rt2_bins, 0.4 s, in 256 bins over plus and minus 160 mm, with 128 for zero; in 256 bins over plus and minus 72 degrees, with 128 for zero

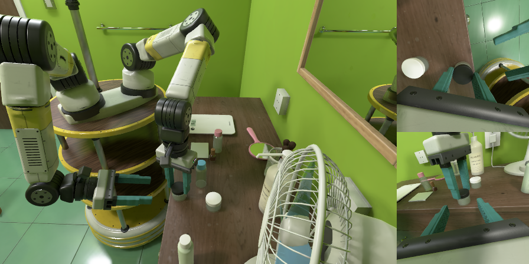R 584 -149 54, 48 83 -29, 87 -50 0, 68. L 632 -66 48, 0 0 -100, -94 -35 0, 46. Camera 1012 -341 573, -60 57 -56, 68 73 1

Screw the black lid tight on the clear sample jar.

0 128 128 128 128 128 128 97 128 127 125 128 128 92 177
